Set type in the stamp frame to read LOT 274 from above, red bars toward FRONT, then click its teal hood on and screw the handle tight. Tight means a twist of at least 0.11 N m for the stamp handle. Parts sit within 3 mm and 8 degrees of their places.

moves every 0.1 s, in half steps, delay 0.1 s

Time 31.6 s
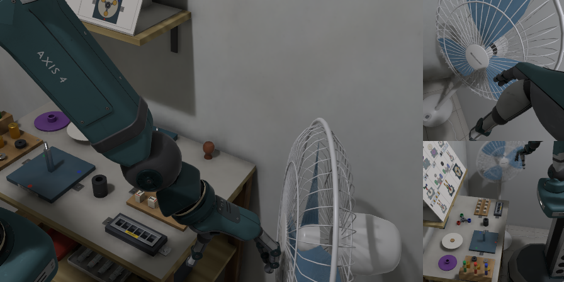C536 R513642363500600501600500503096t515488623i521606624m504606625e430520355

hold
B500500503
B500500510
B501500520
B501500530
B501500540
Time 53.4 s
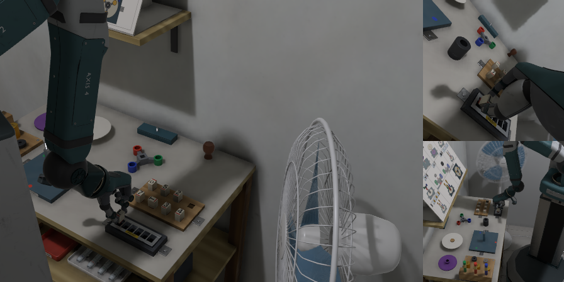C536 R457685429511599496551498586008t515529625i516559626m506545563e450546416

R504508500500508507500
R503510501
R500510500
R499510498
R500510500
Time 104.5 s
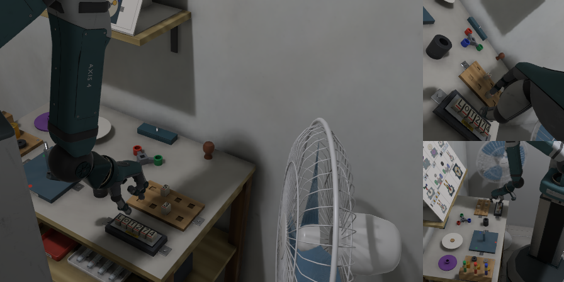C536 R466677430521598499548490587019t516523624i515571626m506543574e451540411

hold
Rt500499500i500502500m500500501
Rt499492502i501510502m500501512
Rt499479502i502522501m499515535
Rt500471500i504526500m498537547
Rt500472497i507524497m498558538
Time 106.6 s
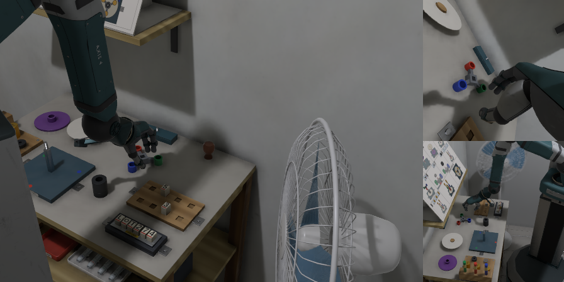C536 R467680479527596509522484596041t515521624i523577625m506576625e439548425

R498508613504488495500
R500508612504488495500
R500508612505490497500
R500512602505492497500m500501500
R505514587503494498500
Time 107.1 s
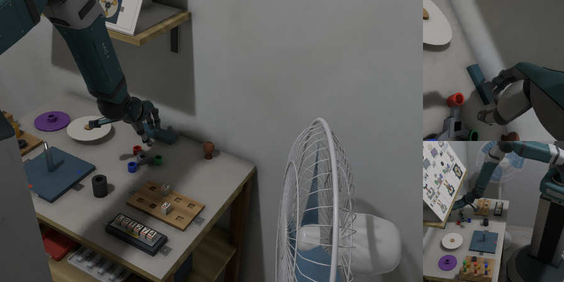C536 R467683507529594515512481597047t515516625i524578625m506578625e435560432

R505512561
hold
R499500506
R500498500502500499500
R500500500
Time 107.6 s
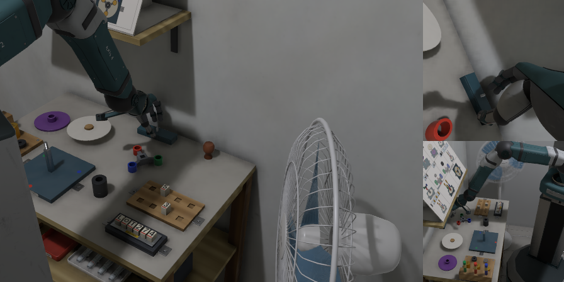C536 R468684515530594516510480598047t515516625i524578625m506578625e435565433

R501506502497502502500
R502516503491504508500
R502524503489504509500
R501526502
R500518496
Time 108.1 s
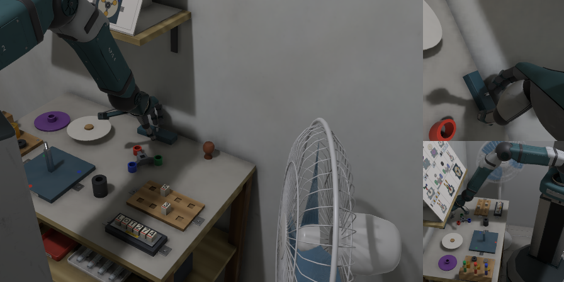C536 R468688515525596510513487598047t515516625i524578625m506578625e435569434

R501508487
R505502478500502500500
R509500473500504500500
R511500469
R512500471500504500500
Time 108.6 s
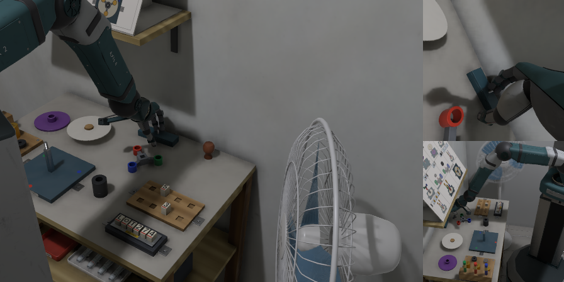C536 R470690510526596510515486598047t515516625i524578625m506578625e436567433

R512500471500504500500
R512500474500504500500
R509500480
R505500490
hold
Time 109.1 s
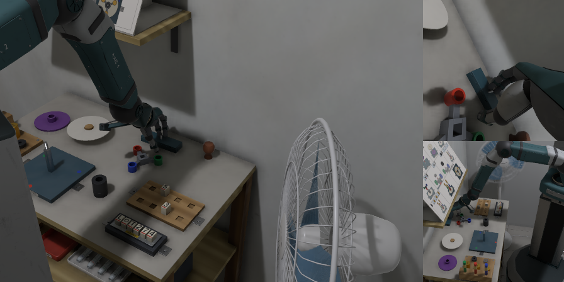C536 R472690504526596509517486597047t515516625i524578625m506578625e438565432

hold
hold
R504496514493502507500
R510492527486504511500
R513488535482504513500
R510494531484504512500
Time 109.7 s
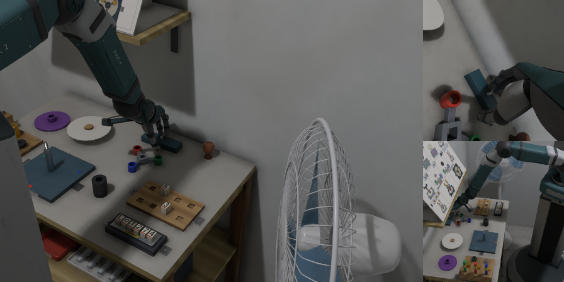C536 R473689507521598502520493598047t515516625i524578625m506578625e438566432

R506506520
R502518506497502502500
R500522500
R500520500500500500500
R500514500
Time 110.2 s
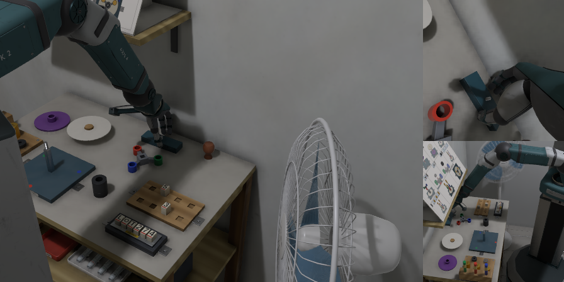C536 R474692510517598496522500598047t515516625i524578625m506578625e439572433

hold
hold
hold
R497498502499482487500t500505499i499498500m500498499
R494498502497466473500t501518497i499492499m500492498
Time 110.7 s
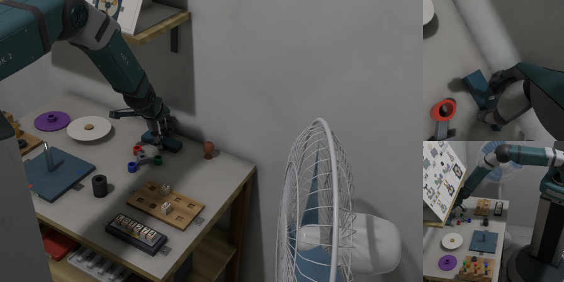C536 R474693510518598496521500598047t515516625i524578625m506578625e439572433

R493500500498456463500t500507499i499497500m500497500
R492502498500458462500t501519496i499491499m500491498
R494502499498474475500t501510498i499492499m500496499
R497500499499490491500t501509498m500495499
Rt500505499i500494499m500498500
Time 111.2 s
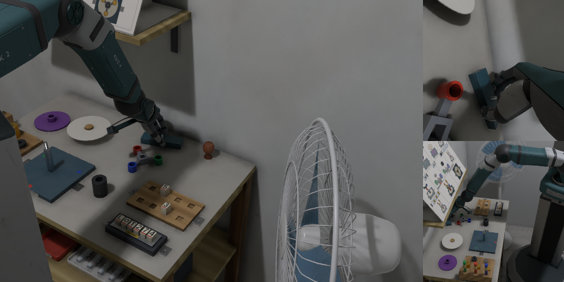C536 R474693511542590504490500600033t515525624i523575625m506572624e437572434

R500500500500500500500t500503500i500496500m500499501
R502500499501502502500t500502500i500497500m500500501
R503502501501516513500t500501500i500499500m500500499
R503502505501530528500t500500499i500501500m500501499
R504502507501538535500t500498500i500504500m500503500
